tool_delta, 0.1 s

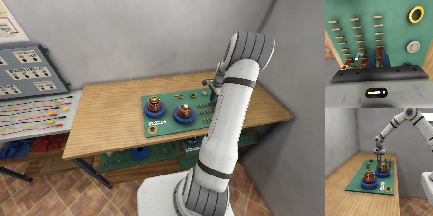R 324 613 621, 0 100 0, -19 0 98, 15. Base. Camera 680, 0 74 67, 100 0 0

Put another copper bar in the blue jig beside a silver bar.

R500500499500500500485 B500500500
